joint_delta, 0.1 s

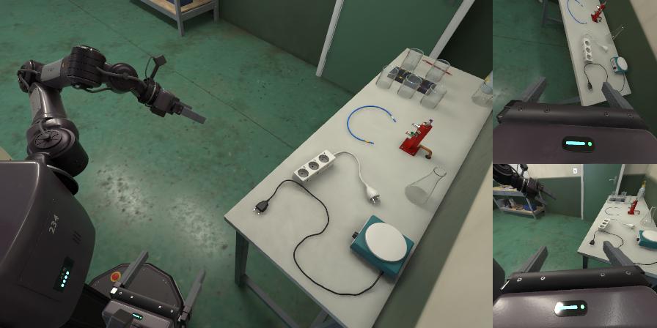R joints 33 39 8 144 -79 9 -88, 367 -44 294, 32 90 -29, 95 -32 2, 110. L joints 90 120 -44 145 -74 8 -19, 375 399 278, 77 9 -63, 42 -81 40, 110. Torso joints 655. Camera 480 -210 838, 6 60 -80, 100 -4 4

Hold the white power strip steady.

R514502498498498504510500 L497493515494489508501500 T475
